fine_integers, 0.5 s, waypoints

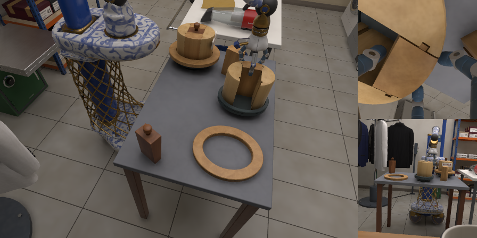R 682 -39 941, 6 -2 -100, -4 100 -3, 69, tips 0 -53 147, 32 20 146, -31 19 146. Base. Camera 579 -902 1540, -15 62 -77, 96 27 3
68235,-3873,94074,-589,30801,-400,6885,0,-5340,14673,3189,1951,14566,-3131,1875,14568,0,0,0

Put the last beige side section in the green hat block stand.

65091,3619,98692,2723,31516,166,9949,0,-5894,14679,4909,2869,14657,-4948,2834,14674,-4,-1,-1
